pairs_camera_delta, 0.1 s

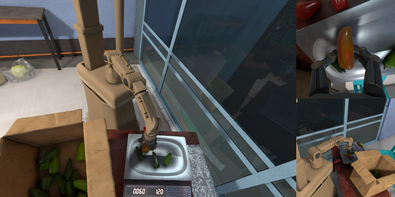R -8 258 725, -14 66 73, 95 29 -8, 31, tips 0 -23 122, 10 22 123, -10 23 123. Camera 825, 14 -67 -73

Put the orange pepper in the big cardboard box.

position x=+0 y=-19 z=-26 rotation rx=-1.0 ry=+1.8 rz=+1.6 grip=-15 thumb thumb_x=+0 thumb_y=+9 thumb_z=-3 index index_x=+0 index_y=-8 index_z=-2 middle middle_x=+0 middle_y=-7 middle_z=-2
